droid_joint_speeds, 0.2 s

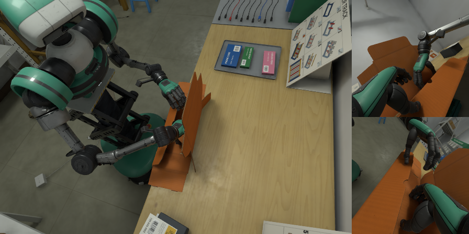R joints 39 29 -30 94 67 -78 -57, 516 -103 18, 15 0 -99, 9 100 1, 64, tips 15 8 124, 21 87 125, 4 87 125, -12 87 121, -28 89 109. L joints -6 12 -19 127 34 -33 -22, 455 5 77, 51 -46 -73, -61 40 -68, 62, tips 16 -10 125, 21 -86 125, 4 -87 125, -12 -87 121, -28 -88 109. Torso joints 232. Base. Camera 744 -468 889, -29 44 -85, 94 31 -15

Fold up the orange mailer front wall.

[0.00, 0.00, 0.00, -0.03, 0.01, 0.01, -0.02, 0.33, 0.000, 0.000, 0.000, 0.000, 0.000, 0.000, 0.000, 0.000, 0.000, 0.000, 0.000, 0.000, 0.000, 0.000, 0.000, 0.03, -0.08, -0.05, -0.14, -0.29, 0.08, 0.19, 0.41, 0.000, 0.000, 0.000, 0.000, 0.000, 0.000, 0.000, 0.000, 0.000, 0.000, 0.000, 0.000, 0.000, 0.000, 0.000, 0.002, 0.000, 0.000, 0.00]
